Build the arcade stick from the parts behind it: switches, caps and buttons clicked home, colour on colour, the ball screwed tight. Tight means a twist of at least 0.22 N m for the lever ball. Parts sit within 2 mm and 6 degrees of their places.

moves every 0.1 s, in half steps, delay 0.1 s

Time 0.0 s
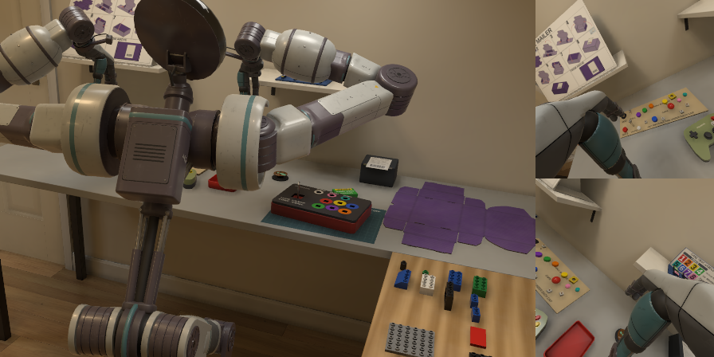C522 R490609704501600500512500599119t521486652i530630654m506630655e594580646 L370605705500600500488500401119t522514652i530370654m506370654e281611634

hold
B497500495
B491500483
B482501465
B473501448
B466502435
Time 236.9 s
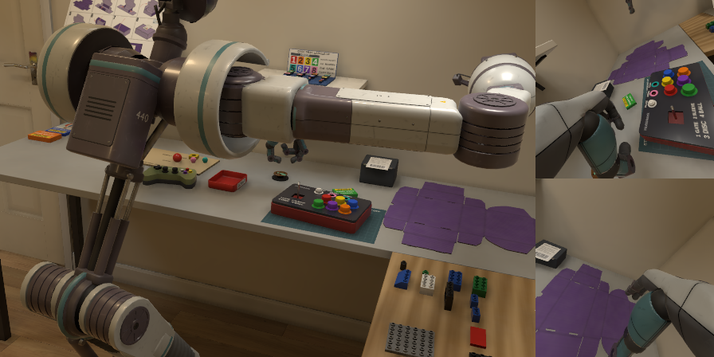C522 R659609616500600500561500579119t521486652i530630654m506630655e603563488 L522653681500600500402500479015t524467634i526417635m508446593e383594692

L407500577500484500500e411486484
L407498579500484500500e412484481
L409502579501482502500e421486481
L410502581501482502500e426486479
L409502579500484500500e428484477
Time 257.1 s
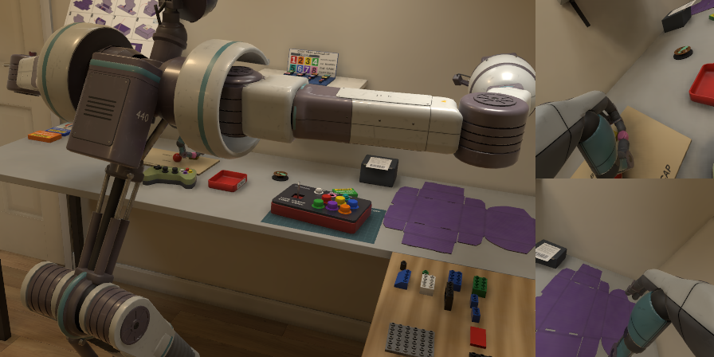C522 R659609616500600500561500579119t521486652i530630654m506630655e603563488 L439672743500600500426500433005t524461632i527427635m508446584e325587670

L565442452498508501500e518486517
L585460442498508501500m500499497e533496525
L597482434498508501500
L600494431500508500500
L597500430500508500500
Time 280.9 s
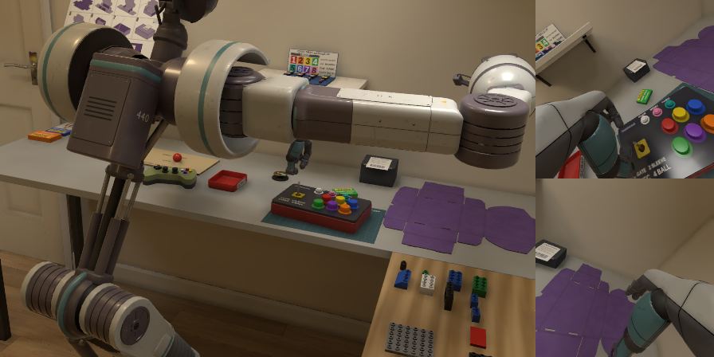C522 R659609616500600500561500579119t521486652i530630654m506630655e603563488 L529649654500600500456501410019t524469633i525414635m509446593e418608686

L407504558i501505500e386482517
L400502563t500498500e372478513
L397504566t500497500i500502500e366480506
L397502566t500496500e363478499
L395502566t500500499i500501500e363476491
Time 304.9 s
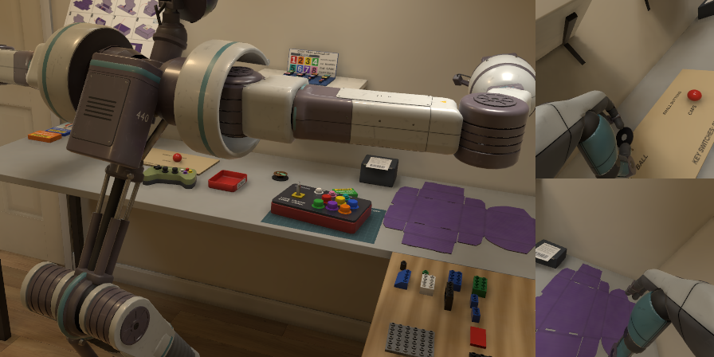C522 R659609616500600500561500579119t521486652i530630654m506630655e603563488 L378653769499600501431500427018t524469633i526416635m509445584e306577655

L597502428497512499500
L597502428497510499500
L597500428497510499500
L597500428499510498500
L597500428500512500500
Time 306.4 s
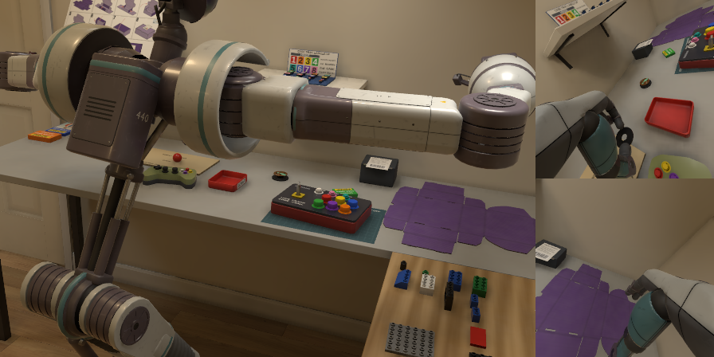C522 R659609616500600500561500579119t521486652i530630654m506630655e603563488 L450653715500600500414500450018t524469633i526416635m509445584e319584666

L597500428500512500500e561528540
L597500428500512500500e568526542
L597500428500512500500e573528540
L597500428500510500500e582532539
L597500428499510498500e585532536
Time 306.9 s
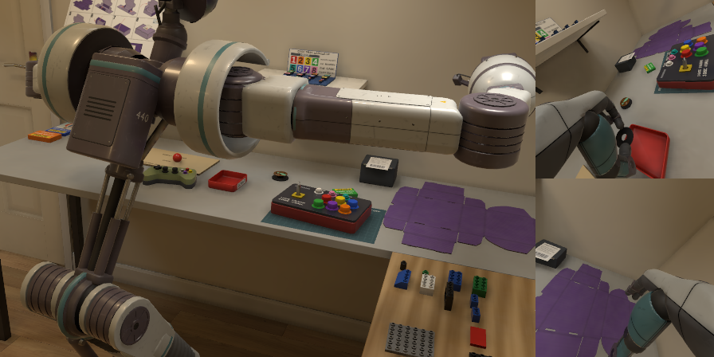C522 R659609616500600500561500579119t521486652i530630654m506630655e603563488 L474653696500600500409500458018t524469633i526416635m509445584e335592676

L597502428499510498500e589532535
L597500428500512500500e594530533
L597498428500512500500e597530530
L599498427500510500500e605530526
L597500430500510500500e608528523
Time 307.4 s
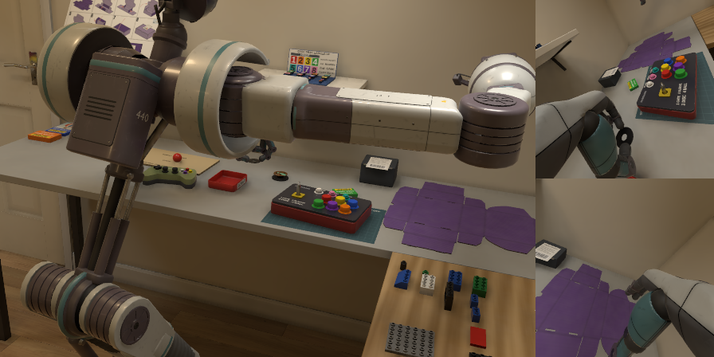C522 R659609616500600500561500579119t521486652i530630654m506630655e603563488 L498653678500600500406500467018t524469633i526416635m509445584e358599684

L597500428500510500500e610524518
L595502428500512500500e609524514
L595500428500512500500e609522508
L587506435500510500500e602518504
L575506445501506497500
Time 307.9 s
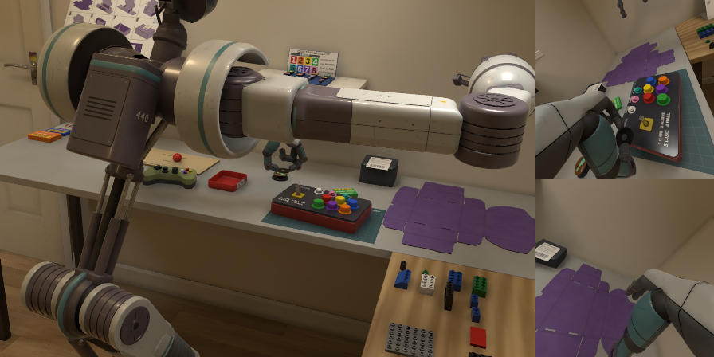C522 R659609616500600500561500579119t521486652i530630654m506630655e603563488 L522653660499600500403499475018t524469633i526416635m509445584e385606688

L553512460501504497500
L532514475
L513512489
L505506496
hold
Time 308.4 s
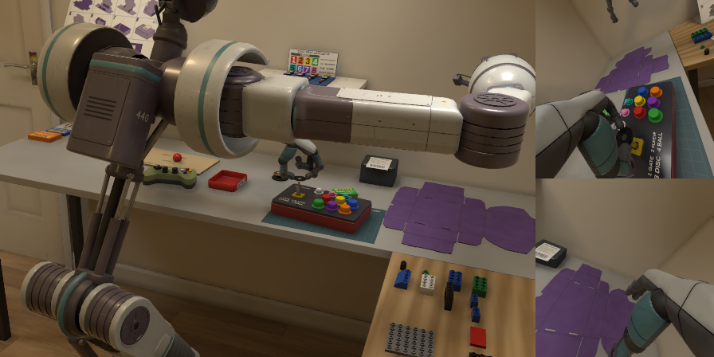C522 R659609616500600500561500579119t521486652i530630654m506630655e603563488 L532656653500600500402500478018t524469633i526416635m509445584e399609687

L500500500
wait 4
L500502500
L499504503
L499506503
L498508501
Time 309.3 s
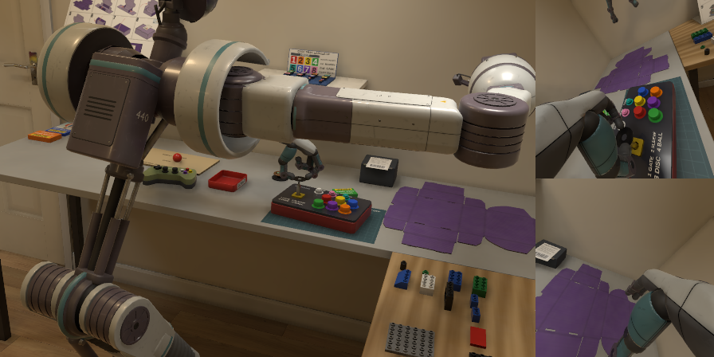C522 R659609616500600500561500579119t521486652i530630654m506630655e603563488 L532656653500600500402500478018t524469633i526416635m509445584e399610687

L500514500
L500518500
L502516499
L502510499
L500504500
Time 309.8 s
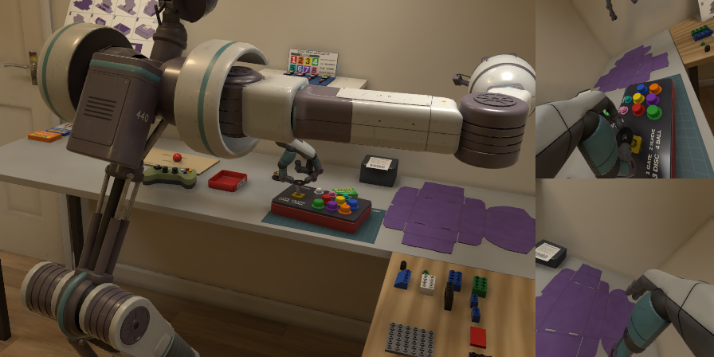C522 R659609616500600500561500579119t521486652i530630654m506630655e603563488 L532659653500600500402500478018t524469633i526416635m509445584e399612686

hold
hold
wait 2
L499502498
L499506498
L499510498
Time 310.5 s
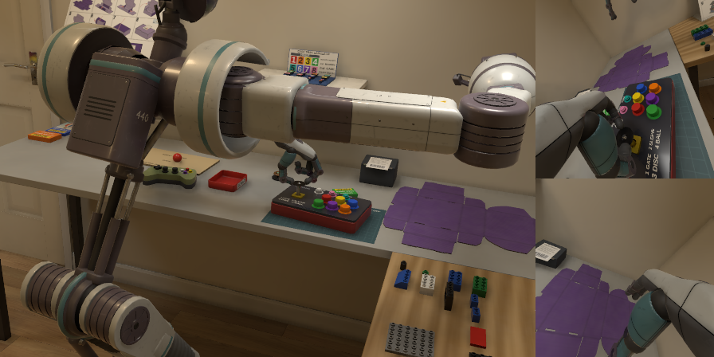C522 R659609616500600500561500579119t521486652i530630654m506630655e603563488 L532660653500600500402500478018t524469633i526416635m509445584e398612686

L500512500
L500520500
L500528500
L500532500e499510496
L500530500
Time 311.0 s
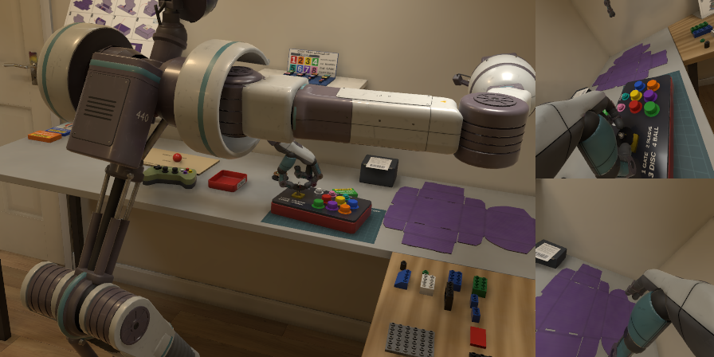C522 R659609616500600500561500579119t521486652i530630654m506630655e603563488 L532664653500600500402500478018t524469633i526416635m509445584e398614685

L501522502
L500516500
hold
hold
hold
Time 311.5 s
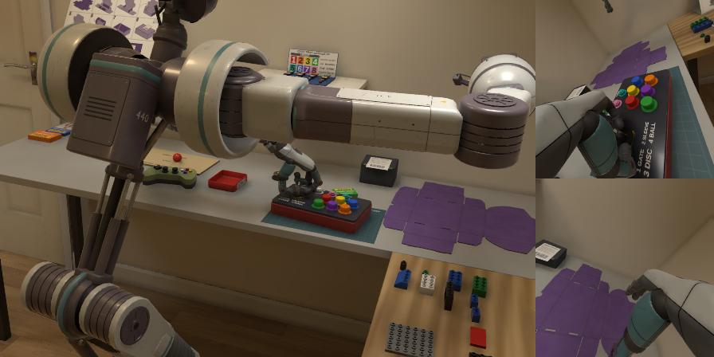C522 R659609616500600500561500579119t521486652i530630654m506630655e603563488 L532669653500600500402500478018t524469633i526416635m509445584e398616685

Lt500499500
Li500501500
Lt500501500i500499500
hold
Lt500501500i500498500
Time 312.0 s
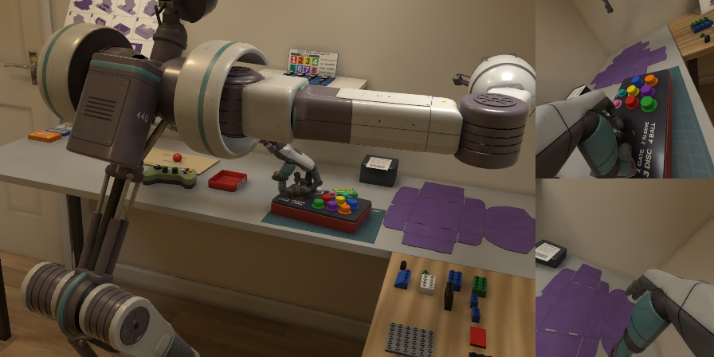C522 R659609616500600500561500579119t521486652i530630654m506630655e603563488 L532669653501600500402501478018t524469634i526416635m509445584e398616685

Lt500502500
Lt500504500i499496501
Lt500508501i499491500m500500503
Lt499509503i498492502m500501505
Lt500504501i499496501m500501506
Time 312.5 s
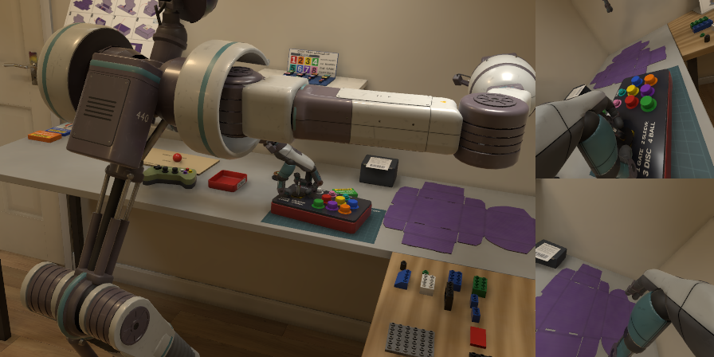C522 R659609616500600500561500579119t521486652i530630654m506630655e603563488 L532669653500600500402500478026t524474634i525411635m508445585e398616685

Lm500500505
Lt500498500
Lm500500502
L500492500t500499500m500500501
L500480500m500500501
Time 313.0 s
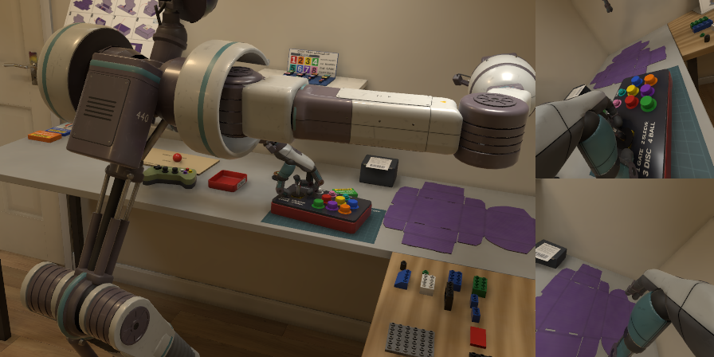C522 R659609616500600500561500579119t521486652i530630654m506630655e603563488 L532669653500600500402500478031t524477635i524407636m508446592e398616685

L500460500
L500444500
L500428500e507460517
L500426500
L500440500
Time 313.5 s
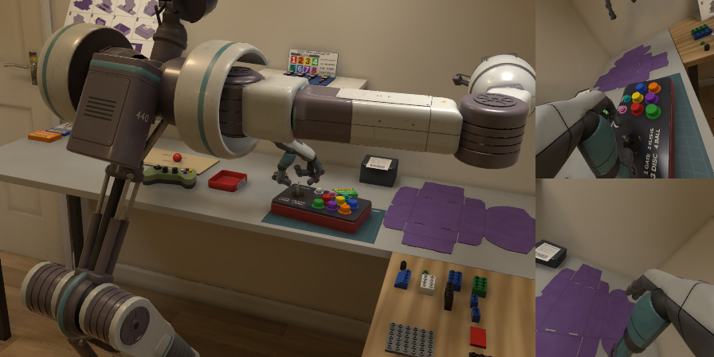C522 R659609616500600500561500579119t521486652i530630654m506630655e603563488 L532659653500600500402500478030t524477635i524407636m508446593e398611687

L499462498
L500482500
hold
hold
hold
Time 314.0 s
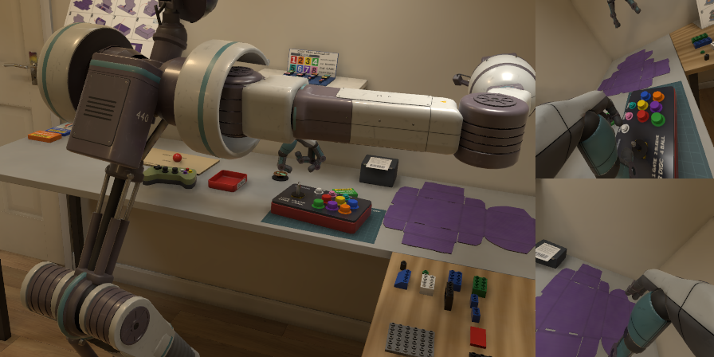C522 R659609616500600500561500579119t521486652i530630654m506630655e603563488 L532650653500600500402500478030t524477635i524407636m508446593e400607688

L499496498
L499492498
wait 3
Li500500501
Lt500503504i500496506m500500505
Lt500512513i502484515m499493527
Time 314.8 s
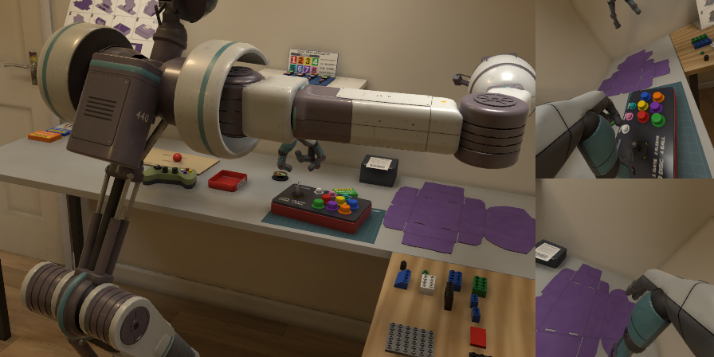C522 R659609616500600500561500579119t521486652i530630654m506630655e603563488 L532649653500600500402500478030t524477635i524407637m508446593e400606689

Lt501525517i505473516m498465552
Lt500531512i508472509m496435552
Lt500523504i507485503m500440531
Lt497511499m504461507
Lt497504499i502497500m504481500
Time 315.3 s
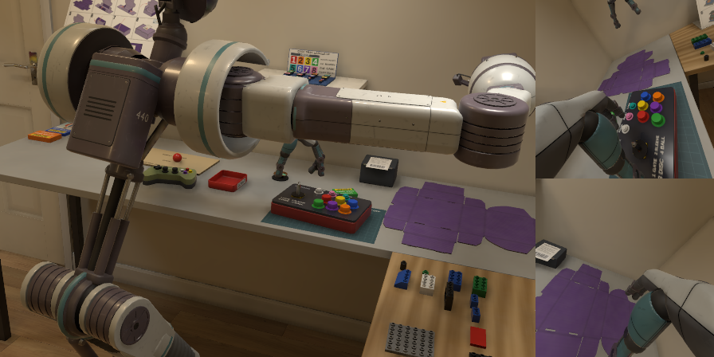C522 R659609616500600500561500579119t521486652i530630654m506630655e603563488 L532649653500600500402500478109t524510653i531373654m505389654e400606689

hold
hold
L490498509t500494501i500502500m500503500
L479496519t500491501i500505500m500507500
L456496539500498500500t500489501i500507500m500510500
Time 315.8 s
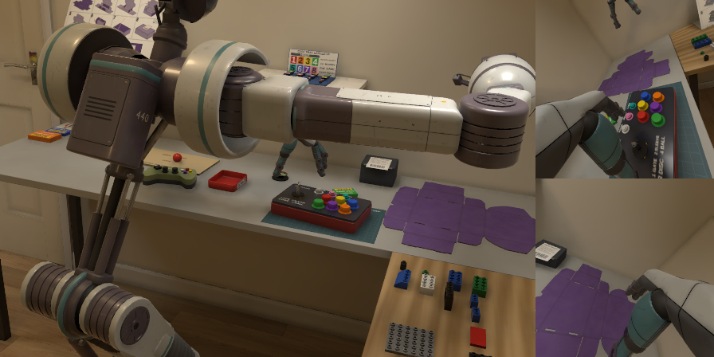C522 R659609616500600500561500579119t521486652i530630654m506630655e603563488 L532649653500600500402500478119t521514652i533372654m509370654e399606689

L435498554500496500500t500490500i501506498m500510500e421482504
L419498569500492500500t500490500i501505498m500511500e402474501
L410498574498492501500t500489500i501505499m500511500
L407498577498492501500t500489500i500507500m500511500
L407502577498492501500t500489500i500510500m500511500
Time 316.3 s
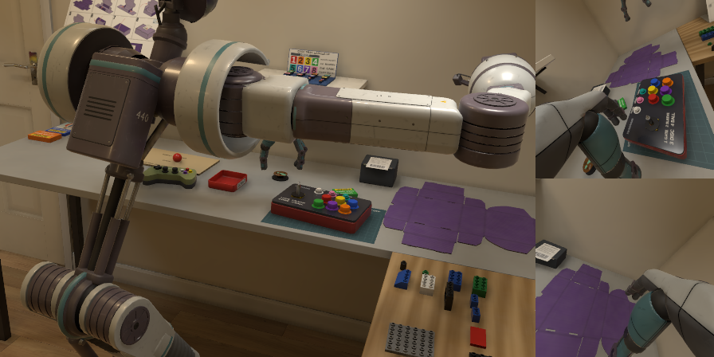C522 R659609616500600500561500579119t521486652i530630654m506630655e603563488 L515648667500600500403500474089t522495653i534385654m509387654e379602689

L407500577500492500500t500489500i500511500m500511500e395474480
L407500579500492500500t500490500i500511500m500511500e399470477
L407498579500492500500t500491500i500511500m500510500e404468474
L407500579500492500500t500499500i500506500m500505500e409472470
L407500577501492502500t500499500i500505500m500503500e415472468
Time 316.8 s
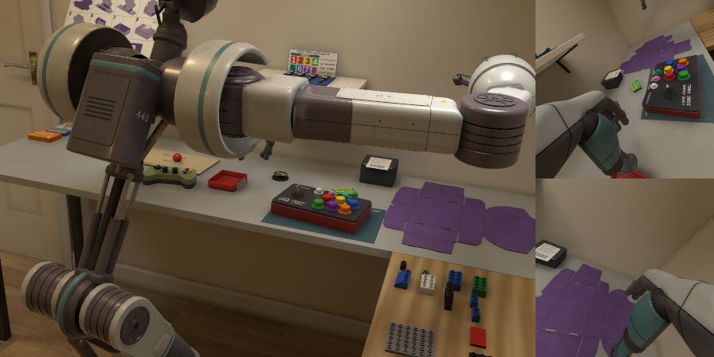C522 R659609616500600500561500579119t521486652i530630654m506630655e603563488 L492648686500600500405500468055t522479653i534401654m509405654e353596684

L407502577501492502500t500502500i500501500m500501500e421470468
L407498579500490500500t500497500i500502500m500502500
L407500577500490500500t500498500i500502500m500501500
L407498577500492500500i500501500
L407502577500492500500t500495500i500503500m500502500
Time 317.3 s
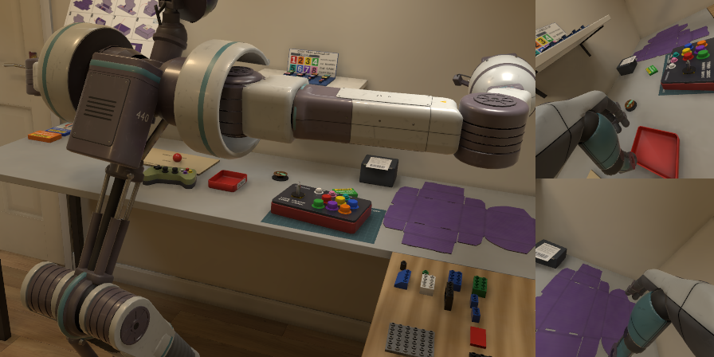C522 R659609616500600500561500579119t521486652i530630654m506630655e603563488 L469648706500600500408500460050t522477653i534406655m509408654e333589675

L407502577500492500500t500499500i500501500m500500501
L407500577500492500500m500499500e455474470
L407500577500492500500e460472473
L407500579500492500500
L407506577500492500500
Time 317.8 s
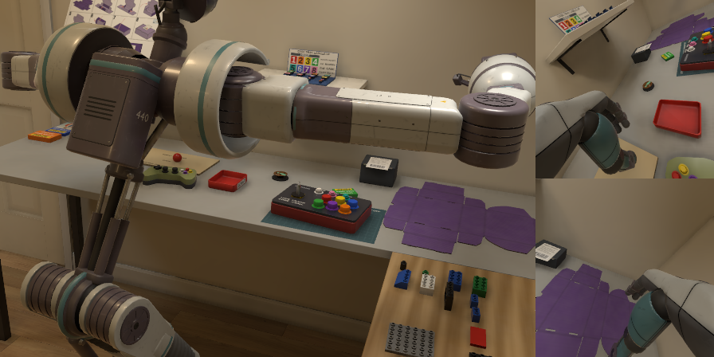C522 R659609616500600500561500579119t521486652i530630654m506630655e603563488 L446648725500600500411500455047t522476653i534408655m509408654e320583667

L409514577501492502500
L419536569501492502500
L431558559500492500500
L454572540500492500500
L474570523e502512499
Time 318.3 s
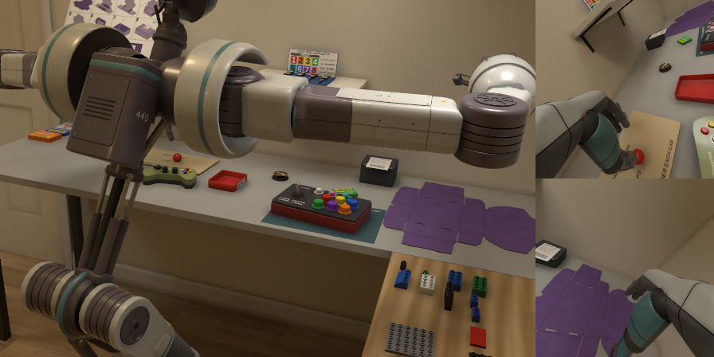C522 R659609616500600500561500579119t521486652i530630654m506630655e603563488 L425654743500600500414500449048t522476653i534408655m509408654e315582663

L492554509e505510503
L497536503503498501500e503504501
L500516500
hold
hold
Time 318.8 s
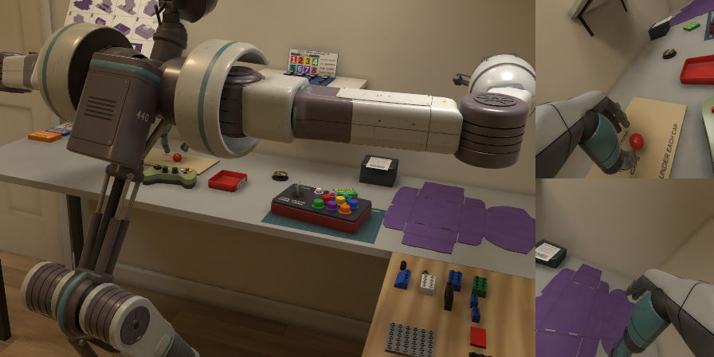C522 R659609616500600500561500579119t521486652i530630654m506630655e603563488 L421666746500600500416500446048t522476653i534408655m509408654e316585663

hold
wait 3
L504510492
L508520485
L509530482
L508532487
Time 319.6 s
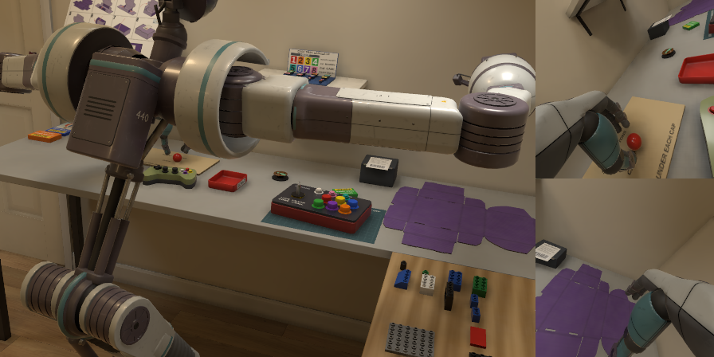C522 R659609616500600500561500579119t521486652i530630654m506630655e603563488 L422668745500600500416500446048t522476653i534408655m509408654e316585663

L506528494
L501518497
L500508500
hold
hold
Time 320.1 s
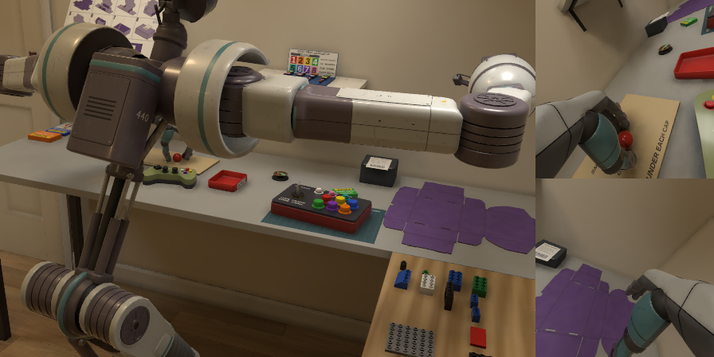C522 R659609616500600500561500579119t521486652i530630654m506630655e603563488 L423673743500600500416500446048t522476653i534408655m509408654e316587663

hold
Lt500497500i500503500m500503500
Lt500495500i500505500m500505500
hold
Lt500496500i500505500m500505500
Lt500496500i500505500m500505500
